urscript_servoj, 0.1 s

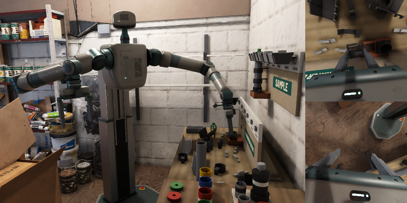R joints -30 73 36 132 82 -104 32, 338 -510 342, 0 0 -100, 0 100 0, 128. L joints 67 61 -100 90 -112 58 -106, 579 482 109, 12 8 -99, -58 81 0, 55. Torso joints 858. Base. Camera 1427 -992 640, -73 65 -18, 67 74 -3
servoj([-0.5211, 1.2702, 0.6325, 2.3027, 1.4353, -1.8090, 0.5502]) # right
rq_move(0) # right
servoj([1.1721, 1.0614, -1.7382, 1.5778, -1.9505, 1.0123, -1.8452]) # left
rq_move(146) # left
set_torso([0.858])
set_base([0.000, 0.000, 0.0000])

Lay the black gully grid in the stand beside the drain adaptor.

servoj([-0.5205, 1.2724, 0.6300, 2.3014, 1.4351, -1.8072, 0.5506]) # right
servoj([1.1387, 1.1146, -1.7356, 1.4954, -1.8982, 0.9493, -1.9929]) # left
rq_move(156) # left
set_base([0.000, 0.000, -0.0001])
